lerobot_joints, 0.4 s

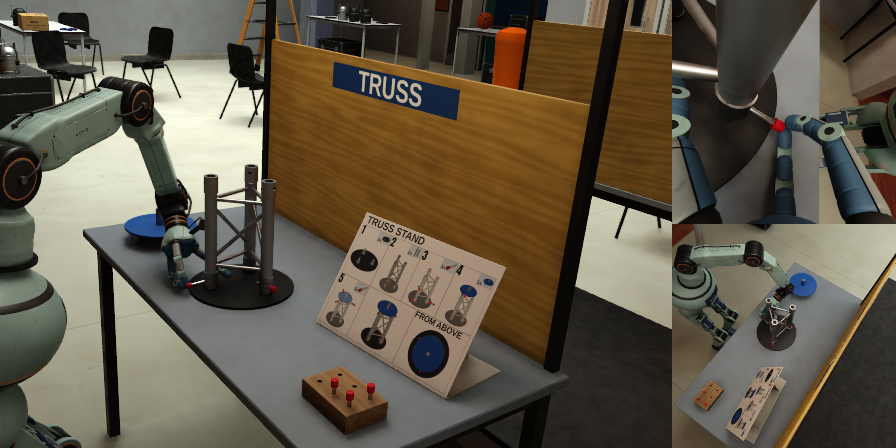R joints -20 63 81 -38 78 -113, 405 19 753, -35 -74 -58, -92 38 8, 71, tips 0 -108 131, 9 5 146, -11 7 149. Torso joints 258. Base. Camera -548 -1309 1484, 70 63 -33, 68 -73 6
{"j1.pos": -20.4, "j2.pos": 63.2, "j3.pos": 80.8, "j4.pos": -37.8, "j5.pos": 78.0, "j6.pos": -113.0, "grip.pos": 50, "thumb_x.pos": 0.0, "thumb_y.pos": -107.6, "thumb_z.pos": 131.4, "index_x.pos": 8.7, "index_y.pos": 5.0, "index_z.pos": 146.5, "middle_x.pos": -11.0, "middle_y.pos": 7.5, "middle_z.pos": 148.8, "t1.pos": 257.8, "forward.pos": 0.0, "left.pos": 0.0, "turn_left.pos": 0.0}

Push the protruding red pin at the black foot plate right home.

{"j1.pos": -20.4, "j2.pos": 63.0, "j3.pos": 80.6, "j4.pos": -37.9, "j5.pos": 78.2, "j6.pos": -113.1, "grip.pos": 47, "thumb_x.pos": 0.0, "thumb_y.pos": -107.5, "thumb_z.pos": 131.4, "index_x.pos": 9.3, "index_y.pos": 5.5, "index_z.pos": 146.8, "middle_x.pos": -3.3, "middle_y.pos": -6.8, "middle_z.pos": 141.1, "t1.pos": 257.9, "forward.pos": 0.1, "left.pos": 0.0, "turn_left.pos": 0.0}
